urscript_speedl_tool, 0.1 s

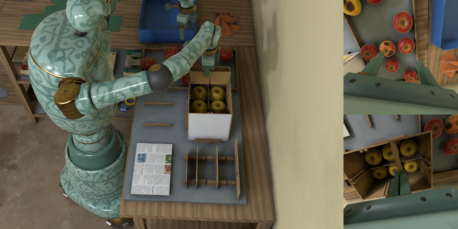R 120 1204 1157, 0 100 0, 4 0 100, 2. L 44 1249 1466, 1 100 -1, 44 1 90, 76. Base. Camera 1454, -2 79 62, 100 2 0

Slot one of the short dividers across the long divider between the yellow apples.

speedl(in_tool([0.000, 0.001, 0.070, 0.00, 0.00, 0.00]), a=5) # right
rq_move(255) # right
speedl(in_tool([0.000, 0.000, 0.000, 0.00, 0.00, 0.00]), a=5) # left
rq_move(79) # left
set_base([0.000, 0.000, 0.00])
